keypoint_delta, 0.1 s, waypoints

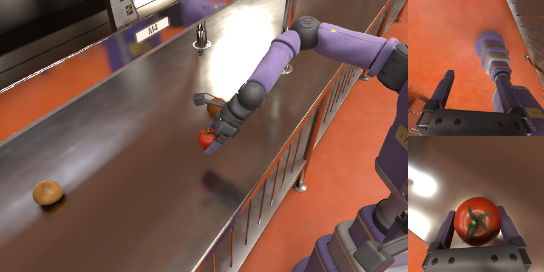R -12 576 589, -61 79 -4, -7 0 100, 64. L 246 394 162, 0 100 0, -16 0 99, 68. Camera 665, -3 69 73, 100 4 0

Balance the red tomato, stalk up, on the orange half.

R507501572486500531513499522 L500500500500500499500500499
